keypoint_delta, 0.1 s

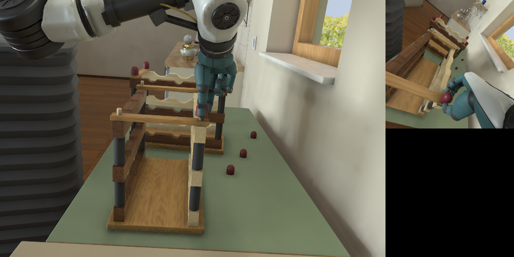R 33 162 615, -4 100 0, 16 0 99, 21, tips 15 28 124, 24 65 125, 6 63 125, -10 38 59, -21 40 53. Base. Camera 455, 2 32 95, 100 -7 0

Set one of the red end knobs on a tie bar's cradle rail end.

R500496501499500488502500511t500493500i500507500m500509500r500500500l500500501
